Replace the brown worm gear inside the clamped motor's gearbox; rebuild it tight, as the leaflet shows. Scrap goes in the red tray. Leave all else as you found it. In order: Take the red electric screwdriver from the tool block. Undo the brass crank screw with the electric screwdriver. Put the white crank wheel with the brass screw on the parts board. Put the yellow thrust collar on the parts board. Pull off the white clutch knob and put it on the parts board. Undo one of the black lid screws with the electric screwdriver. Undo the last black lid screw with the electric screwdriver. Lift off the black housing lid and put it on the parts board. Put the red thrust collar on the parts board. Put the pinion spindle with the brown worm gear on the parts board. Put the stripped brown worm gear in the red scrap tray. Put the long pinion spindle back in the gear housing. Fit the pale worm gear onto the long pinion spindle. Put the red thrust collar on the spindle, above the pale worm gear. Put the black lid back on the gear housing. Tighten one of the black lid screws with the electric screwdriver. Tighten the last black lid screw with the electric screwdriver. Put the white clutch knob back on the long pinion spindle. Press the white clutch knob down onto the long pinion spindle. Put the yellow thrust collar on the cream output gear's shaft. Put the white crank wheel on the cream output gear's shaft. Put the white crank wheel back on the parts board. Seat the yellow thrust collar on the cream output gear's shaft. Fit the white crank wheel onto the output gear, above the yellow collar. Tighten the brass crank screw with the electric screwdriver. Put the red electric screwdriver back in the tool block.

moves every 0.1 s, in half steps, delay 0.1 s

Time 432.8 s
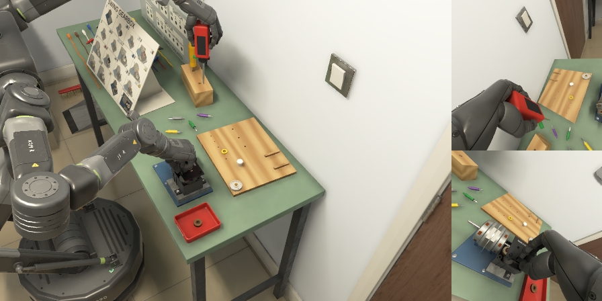C546 R477718440502600501588497548003t515537624i525554626m507555626r490543556l478541551e425650357 L492661512500600500401500512036t515480625i521430625m504429625r487432621l473433609e402630557

R492500510500500498500
R493500507
R495502505
R496502503
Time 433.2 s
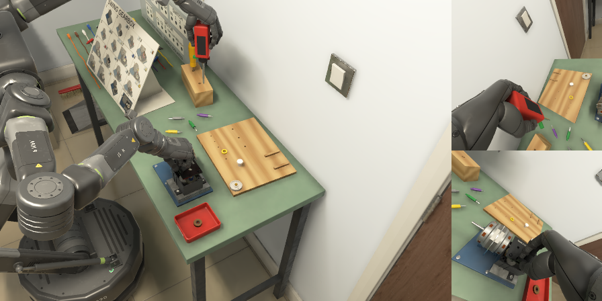C546 R476719441503600501588497548003t515537624i525554626m507555626r490543556l478541551e426651357 L492661512500600500401500512036t515480625i521430625m504429625r487432621l473433609e402630557

R498502502
R498502500
R496502501
R496502501t502510497i498493497
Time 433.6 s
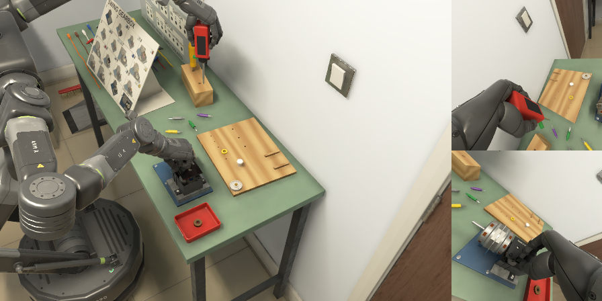C546 R476720442503600501588497548003t515537624i525554626m507555626r490543556l478541551e427652357 L492661512500600500401500512036t515480625i521430625m504429625r487432621l473433609e402630557

R496502503
R498502502
R498500500
hold
